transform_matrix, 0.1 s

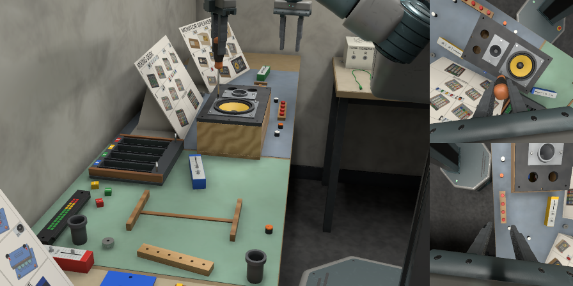R 444 -382 1032, 0 0 -100, 100 0 0, 46. L 609 -68 1078, 0 0 -100, -75 66 0, 29. Base. Camera 97 1354 1451, 31 -85 -42, -94 -35 1
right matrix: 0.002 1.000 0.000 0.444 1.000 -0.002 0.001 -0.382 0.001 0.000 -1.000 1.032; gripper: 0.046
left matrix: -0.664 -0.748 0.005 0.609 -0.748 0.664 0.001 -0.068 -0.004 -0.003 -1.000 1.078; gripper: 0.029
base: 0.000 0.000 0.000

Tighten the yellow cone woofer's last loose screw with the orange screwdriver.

left matrix: -0.969 -0.248 0.003 0.610 -0.248 0.969 -0.001 -0.068 -0.003 -0.001 -1.000 1.076; gripper: 0.000
